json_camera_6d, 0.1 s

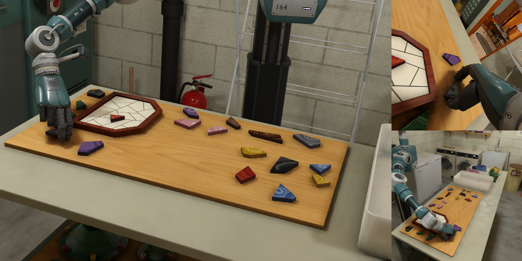R -339 -2 1406, -8 90 43, 44 41 -80, 57, tips 15 11 125, 23 83 125, 6 82 126, -10 40 66, -22 39 59. Base. Camera 656, 7 -90 -43
{"arm": {"position": [-0.339, -0.002, 1.406], "rotation": [0.894, -0.129, 0.430, 0.442, 0.414, -0.795], "gripper": 0.057, "thumb": [0.015, 0.011, 0.125], "index": [0.023, 0.083, 0.125], "middle": [0.006, 0.082, 0.126], "ring": [-0.010, 0.040, 0.066], "little": [-0.022, 0.039, 0.059]}, "base": [0.000, 0.000, 0.000]}

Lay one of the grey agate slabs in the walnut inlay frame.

{"arm": {"position": [-0.339, 0.000, 1.407], "rotation": [0.894, -0.128, 0.430, 0.442, 0.415, -0.795], "gripper": 0.050, "thumb": [0.015, 0.014, 0.124], "index": [0.023, 0.080, 0.125], "middle": [0.006, 0.079, 0.125], "ring": [-0.010, 0.040, 0.066], "little": [-0.021, 0.039, 0.059]}, "base": [0.000, 0.000, 0.000]}
